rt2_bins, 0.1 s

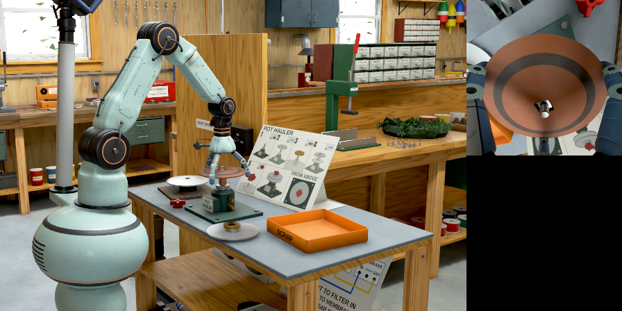R 449 66 135, 0 0 -100, 83 56 0, 142, tips 0 -90 141, 78 44 140, -78 44 139. Base. Camera -618 -1592 615, 55 81 -20, 83 -56 -1

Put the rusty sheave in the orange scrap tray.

0 128 128 135 128 128 128 0 128 128 128 128 128 128 128 128 128 128 128 128
